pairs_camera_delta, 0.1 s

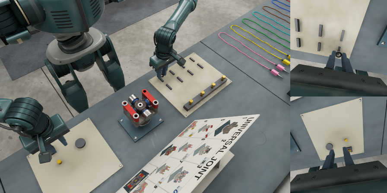R -275 156 613, -1 56 83, -78 52 -35, 27. L 75 -102 877, 0 56 83, -79 51 -34, 20. Base. Camera 716, 1 -55 -83

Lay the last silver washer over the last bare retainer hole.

L: position x=-5 y=-10 z=-36 rotation rx=+0.5 ry=+0.0 rz=+0.0 grip=-5
